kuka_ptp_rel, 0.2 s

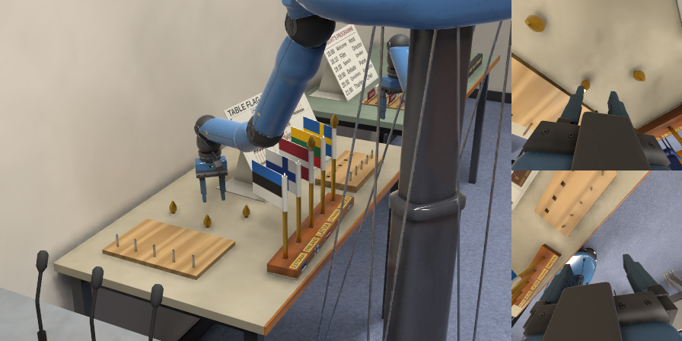R joints 20 21 95 0 -115 -20, 518 -373 1033, 0 0 -100, 0 -100 0, 94. L joints 7 24 56 1 -84 -26, 552 268 854, -7 -3 -100, -33 -94 5, 46. Torso joints 817. Base. Camera -1397 1089 1865, 82 -41 -40, -45 -89 -1

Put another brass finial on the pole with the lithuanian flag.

R: PTP_REL {A1 0.03, A2 -0.03, A3 0.05, A4 0.01, A5 -0.01, A6 -0.03}
L: PTP_REL {A1 2.18, A2 -2.04, A3 -0.28, A4 -0.72, A5 4.87, A6 11.35}
